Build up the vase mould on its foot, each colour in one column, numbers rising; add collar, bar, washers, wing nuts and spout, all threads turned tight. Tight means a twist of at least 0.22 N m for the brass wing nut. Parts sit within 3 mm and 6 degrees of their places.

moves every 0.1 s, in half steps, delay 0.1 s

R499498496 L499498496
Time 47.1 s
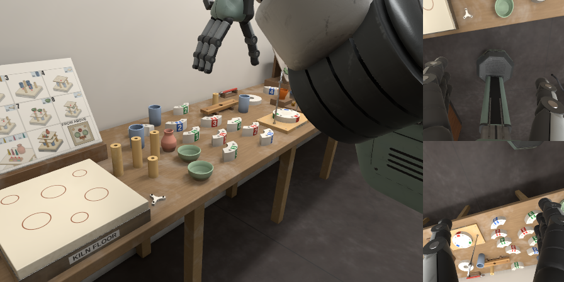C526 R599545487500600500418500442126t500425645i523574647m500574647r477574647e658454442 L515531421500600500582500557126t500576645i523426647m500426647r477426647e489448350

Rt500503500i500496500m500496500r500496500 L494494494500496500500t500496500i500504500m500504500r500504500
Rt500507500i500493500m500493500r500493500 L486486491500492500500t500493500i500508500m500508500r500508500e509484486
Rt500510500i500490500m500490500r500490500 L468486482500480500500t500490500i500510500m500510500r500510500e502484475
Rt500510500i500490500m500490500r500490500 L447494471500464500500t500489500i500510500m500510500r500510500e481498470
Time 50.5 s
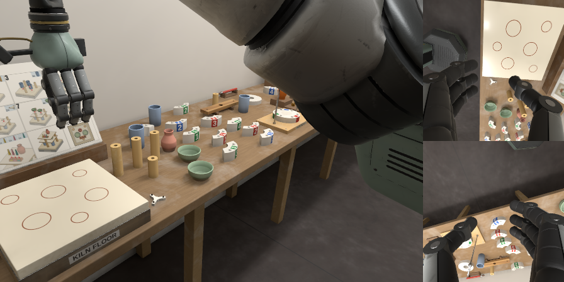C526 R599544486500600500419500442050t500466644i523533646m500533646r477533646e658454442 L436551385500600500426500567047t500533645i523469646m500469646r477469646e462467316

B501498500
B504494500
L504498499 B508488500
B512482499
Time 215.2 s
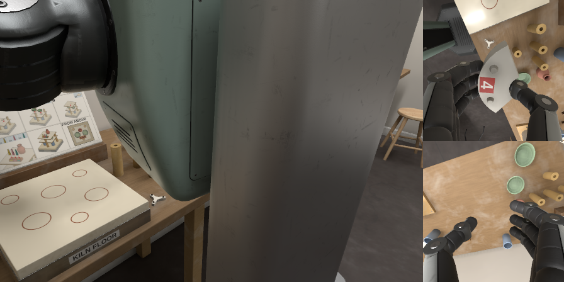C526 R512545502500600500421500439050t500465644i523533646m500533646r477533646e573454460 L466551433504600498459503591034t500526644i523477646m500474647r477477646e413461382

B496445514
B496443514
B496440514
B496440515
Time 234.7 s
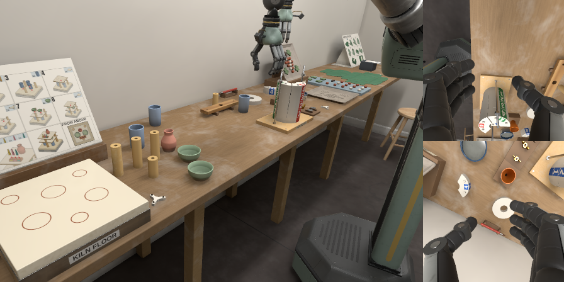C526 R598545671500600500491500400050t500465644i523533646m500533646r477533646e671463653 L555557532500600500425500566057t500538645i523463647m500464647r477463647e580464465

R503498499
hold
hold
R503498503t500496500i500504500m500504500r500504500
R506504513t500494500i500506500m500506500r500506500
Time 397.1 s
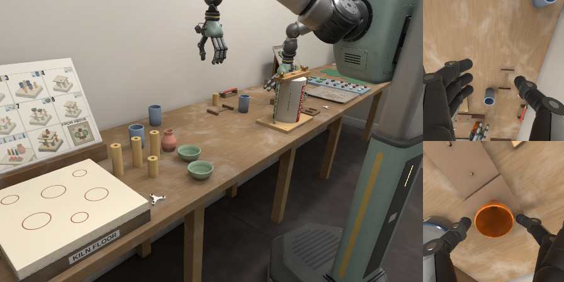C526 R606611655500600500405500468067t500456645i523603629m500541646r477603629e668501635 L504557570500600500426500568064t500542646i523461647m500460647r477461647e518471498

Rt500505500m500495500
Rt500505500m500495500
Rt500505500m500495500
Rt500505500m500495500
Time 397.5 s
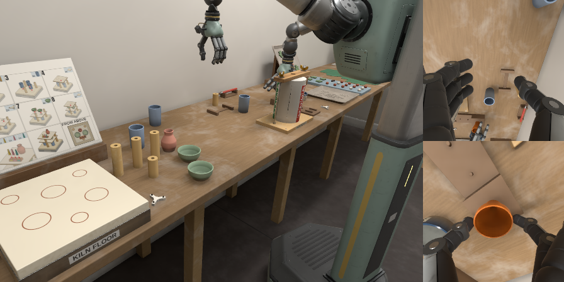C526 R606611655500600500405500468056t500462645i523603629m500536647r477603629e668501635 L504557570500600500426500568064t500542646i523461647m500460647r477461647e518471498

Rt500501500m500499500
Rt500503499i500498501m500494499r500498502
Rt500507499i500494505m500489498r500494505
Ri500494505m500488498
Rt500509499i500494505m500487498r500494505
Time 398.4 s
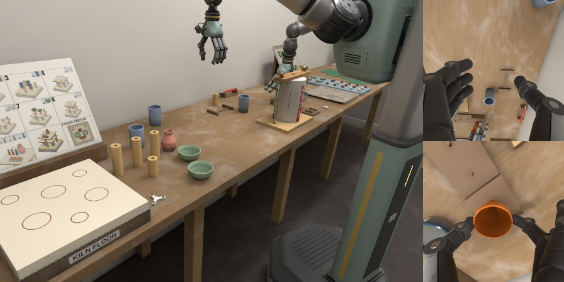C526 R606611655500600500405500468052t500464645i523593637m500533646r477594637e668501635 L504557570500600500426500568064t500542646i523461647m500460647r477461647e518471498

R503476499i500493504
R503450499t500508499i500493504r500498501
R503422499i500493504r500497502e508452494
R501404492i500493503e512440491
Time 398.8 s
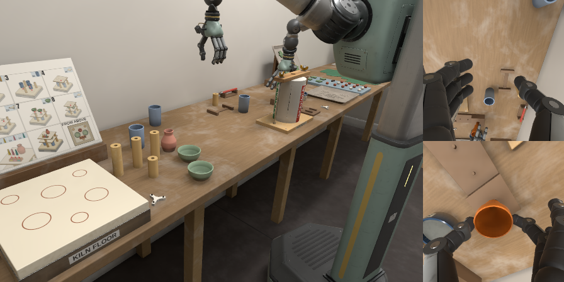C526 R606603655500600500405500468052t500464645i523583642m500534647r477588641e670498635 L504557570500600500426500568064t500542646i523461647m500460647r477461647e518471498

R500404481e510442489
R498410463
R496416446r500501499
R492420432
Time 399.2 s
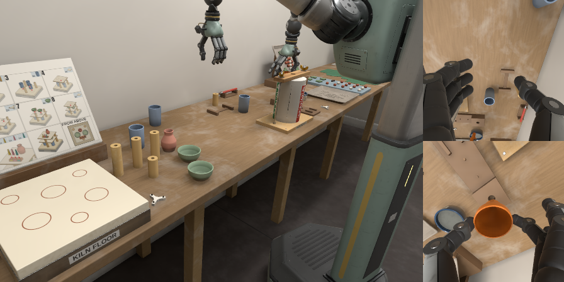C526 R606585651500600500405500468052t500464645i523578645m500534647r477586642e673485633 L504557570500600500426500568064t500542646i523461647m500460647r477461647e518471498

R493424423r500500499
R492428421r500498501e500454481
R492430421r500496502e493442472
R492430419r500494503e492444470
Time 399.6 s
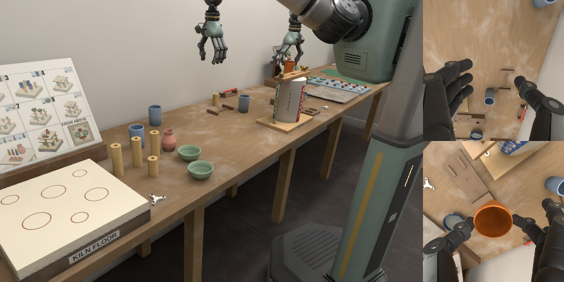C526 R603567633500600501405500468052t500464645i523577645m500534647r477585642e675475630 L504557570500600500426500568064t500542646i523461647m500460647r477461647e518471498

R492434419e493452472
R493436417e492446463
R492434414r500497501e490446461
R492438414e489458466
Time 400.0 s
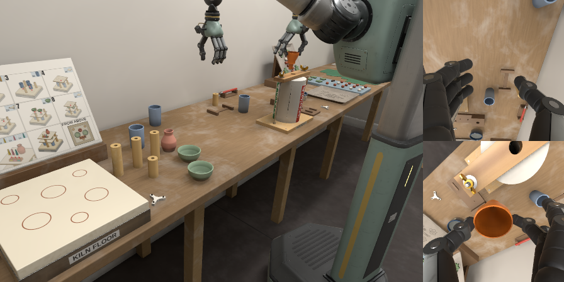C526 R602553615500600501405501468052t500464645i523577645m500534647r477580644e674463623 L504557570500600500426500568064t500542646i523461647m500460647r477461647e518471499

R491442412497500501500e485468471
R493454413e481476474
R494474420e478486479
R497496437
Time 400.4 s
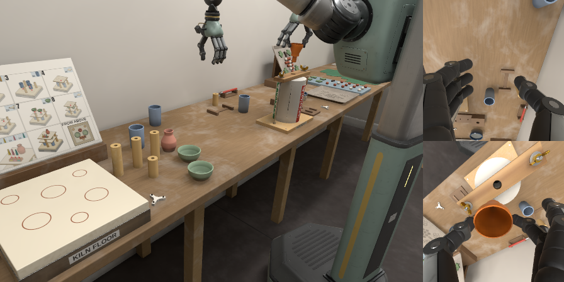C526 R599542596500600501405500469052t500464645i523577645m500534647r477578645e671454616 L504557570500600500426500568064t500542646i523461647m500460647r477461647e518471499

R498516463
R500522487
R503512497
hold
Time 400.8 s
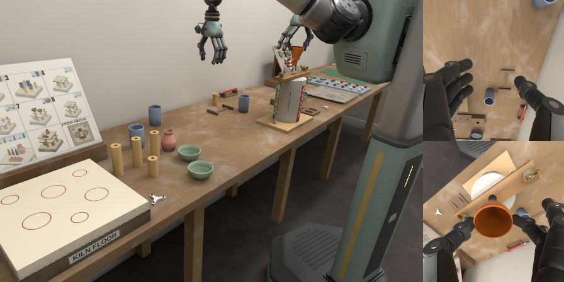C526 R598545589500600500405500468052t500464645i523577645m500534647r477578645e667455615 L504557570500600500426500568064t500542646i523461647m500460647r477461647e518471499

hold
hold
R504514501
R503530503
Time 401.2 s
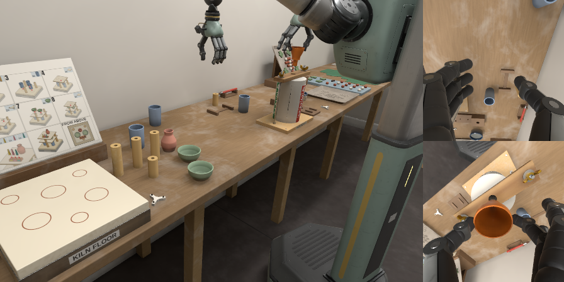C526 R598545589500600500405500468052t500464645i523577645m500534647r477578645e668455615 L504557570500600500426500568064t500542646i523461647m500460647r477461647e518471499

R504534506
R505532504
R504526499
R503524497
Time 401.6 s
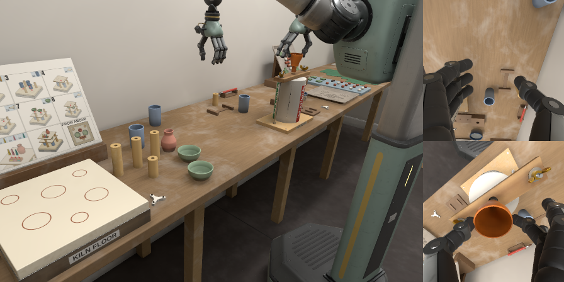C526 R598552591500600500405500469052t500464645i523577645m500534647r477578645e666459617 L504557570500600500426500568064t500542646i523461647m500460647r477461647e518471499

R503526499
R504530499e488512504
R504526499
R503520499
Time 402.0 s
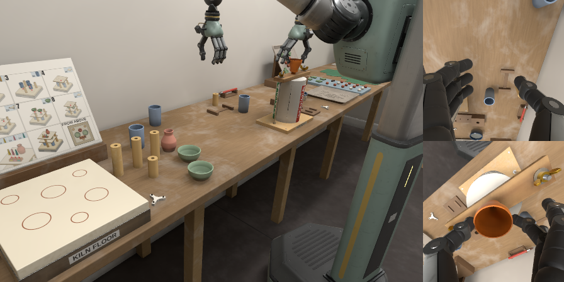C526 R599559590500600500405500468052t500464645i523577645m500534647r477578645e664462619 L504557570500600500426500568064t500542646i523461647m500460647r477461647e518470499

hold
R504502499
hold
hold
Rt500506499m500490498
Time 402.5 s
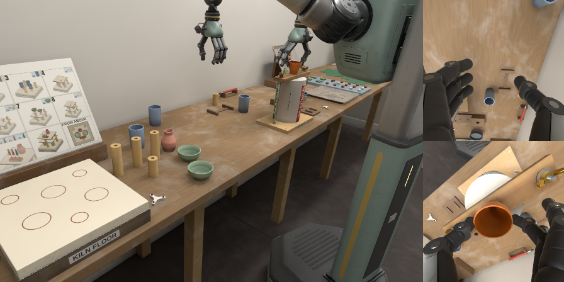C526 R599561590500600500405500468053t500464645i523577645m500534647r477578645e663463619 L504557570500600500426500568064t500542646i523461647m500460647r477461647e518470499

Rt500502500m500497500
Rt500499500m500501500
hold
Rt500499500m500501500
Rt500499500
Rt500497500i500502499m500503500r500502499
Rt500495500i500509495m500505500r500509495
Ri500514493m500504500r500514492
Rt500497500i500518490r500514492
Rr500512493
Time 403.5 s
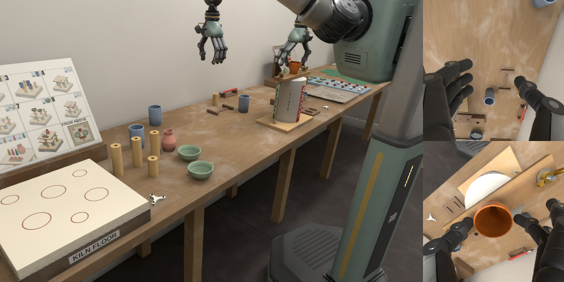C526 R599561590500600500405500468062t500459645i523585641m500539647r477585641e663463619 L504557570500600500426500568064t500542646i523461647m500460647r477461647e518470499

Ri500510492r500509493
Ri500506495r500508494
Rr500506495
hold
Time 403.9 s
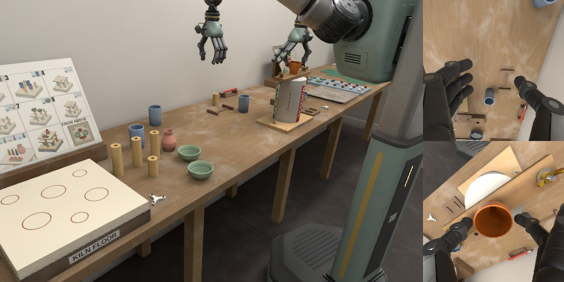C526 R599561590500600500405500468064t500458645i523598633m500540647r477598633e663463619 L504557570500600500426500568064t500542646i523461647m500460647r477461647e518470499

R503496499t500498500i500503497m500502500
R503484499t500495500m500506500
R503464499t500492500m500509500
R506436496t500489500i500503497m500511500
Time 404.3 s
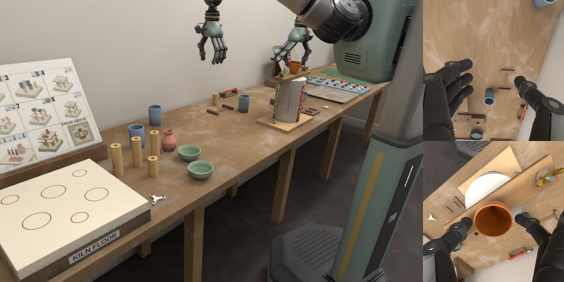C526 R598560590500600500405500468067t500457645i523601631m500542647r477602629e663463619 L504557570500600500426500568064t500542646i523461647m500460647r477461647e518470499

R511414487t500491500
R523414470e529456472
R534428452e528460474
R533452454i500503497
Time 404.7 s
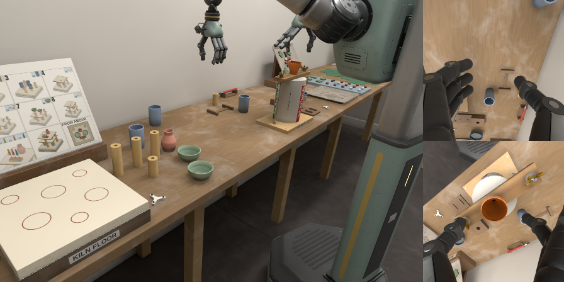C526 R601544587499600500405500469087t500447645i523601631m500552647r477602629e669455615 L504557570500600500426500568064t500542646i523461647m500460647r477461647e518471499

R523476470
R512492485
hold
R503500499
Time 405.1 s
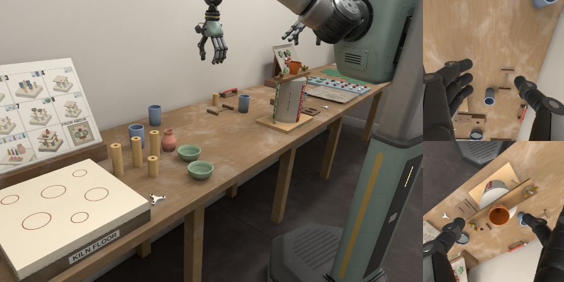C526 R605537580499600500405500469089t500446645i523601631m500552647r477602629e673451613 L504556570500600500426500568064t500542646i523461647m500460647r477461647e518471499

hold
R505498498
hold
R504498499
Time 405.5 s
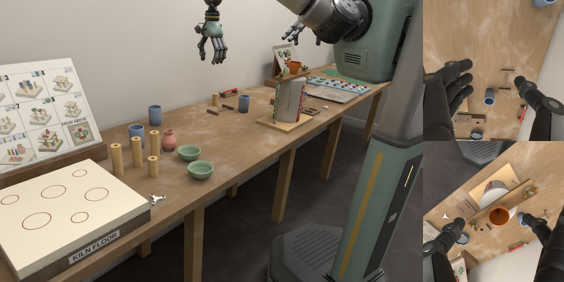C526 R605537580500600500405500469089t500446645i523601631m500552647r477602629e672451613 L504557570500600500426500568064t500542646i523461647m500460647r477461647e518471499

R504498499
hold
hold
hold
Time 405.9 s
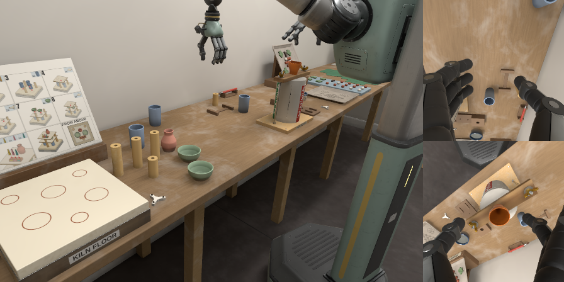C526 R606537580500600500405500469089t500446645i523601631m500552647r477602629e673451613 L504557570500600500426500568064t500542646i523461647m500460647r477461647e518471499

hold
hold
hold
hold
